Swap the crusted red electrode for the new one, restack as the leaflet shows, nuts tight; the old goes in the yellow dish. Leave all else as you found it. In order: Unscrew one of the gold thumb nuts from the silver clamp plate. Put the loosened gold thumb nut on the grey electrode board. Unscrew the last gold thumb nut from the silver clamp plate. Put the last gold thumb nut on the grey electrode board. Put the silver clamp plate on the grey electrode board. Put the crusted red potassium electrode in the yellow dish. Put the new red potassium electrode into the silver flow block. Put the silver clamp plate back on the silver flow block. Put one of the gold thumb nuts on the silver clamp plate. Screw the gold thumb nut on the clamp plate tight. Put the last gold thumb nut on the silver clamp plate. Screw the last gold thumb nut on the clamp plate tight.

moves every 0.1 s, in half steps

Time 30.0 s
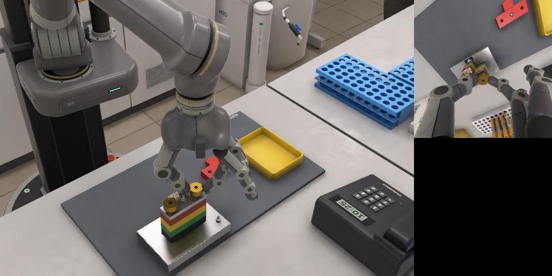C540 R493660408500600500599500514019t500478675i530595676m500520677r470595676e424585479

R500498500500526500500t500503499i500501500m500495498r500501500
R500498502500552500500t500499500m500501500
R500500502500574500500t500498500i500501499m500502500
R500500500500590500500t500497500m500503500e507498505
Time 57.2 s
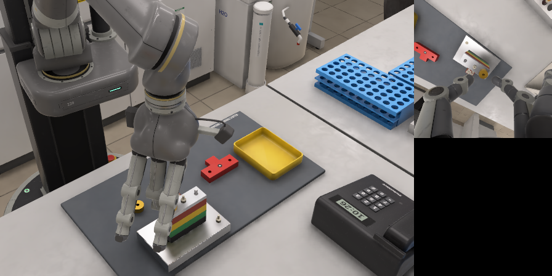C540 R482653399500600500471500404038t500468675i530625657m500529678r470625657e426584481

hold
R500502500
hold
hold
Rm500499500
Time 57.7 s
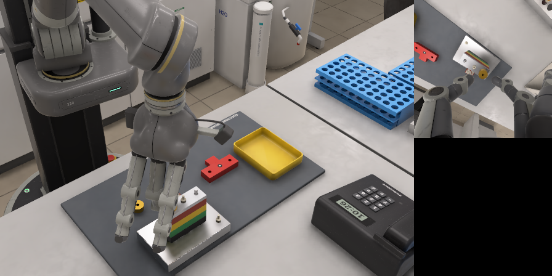C540 R482653399500600500471500404038t500468675i530625657m500529678r470625657e426584481

R502510500t500501500m500497499r500499501
R502522498502498500500t500505499i500495504m500492498r500496503
R502526498t500507500i500499500m500495500r500499500
R500522498t500510501i500501499r500501499
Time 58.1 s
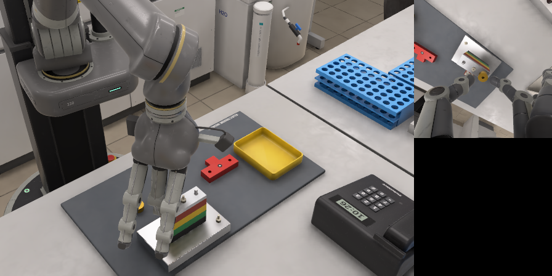C540 R482657399500600501472501404029t500471675i530622659m500524677r470622659e427585480

R500516502t500503501m500498501
R500514502498496500500t500504500m500496500
R500508500498474500500m500498499
R500500500500450500500t500507498i500495504m500491497r500496504
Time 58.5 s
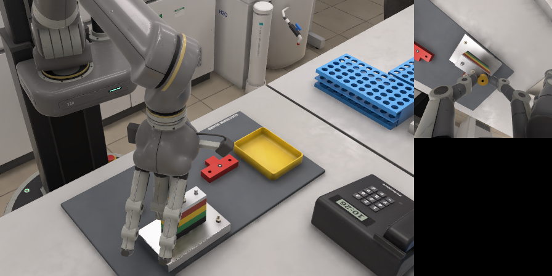C540 R482660399500600500480500402022t500476676i530625656m500522678r470625657e426585480

R498500500500426500500t500512496i500493506m500484494r500493506
R498500500500410500500t500514495i500493506m500481493r500493506
R496498498500402500500i500492506r500492506
R498500498500400500500t500513495i500492506m500482493r500492506
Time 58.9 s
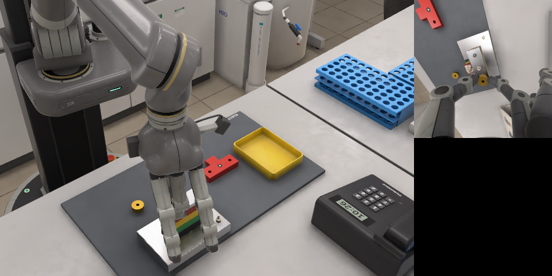C540 R483660399500600500543500410018t500478676i530617663m500519677r470617663e424585478

R498500496500402500500i500492506r500492506
R498500496500402500500i500492505r500492505
R498500496498402500500i500492505r500492505e485506485
R498500496498402500500i500492505m500483494r500492505
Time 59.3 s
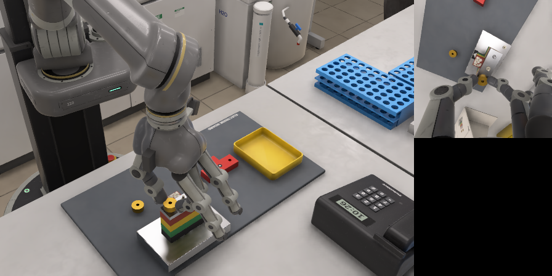C540 R482660399500600500593500464018t500477676i530607670m500519677r470607670e421586476

R499500494500406500500t500509497i500496502m500489496r500497502
R499500494500422500500t500502499i500502499m500497499r500502499
R501500494498450500500t500499500i500505497m500501500r500505497
R502500496498504500500t500498500m500502500
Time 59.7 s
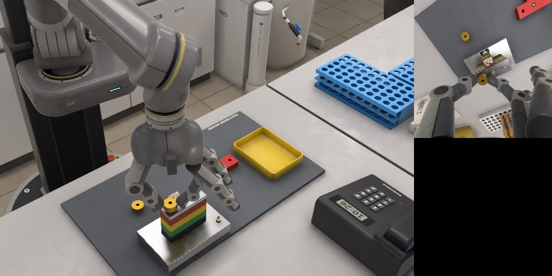C540 R482660399500600500598500521021t500476676i530606671m500520677r470606671e419587475

R502500498500552500500t500497500m500503500
R500500500500580500500t500497500m500503500
R500500500500594500500t500497500
R500498500500600500500i500502499r500501499e509498505
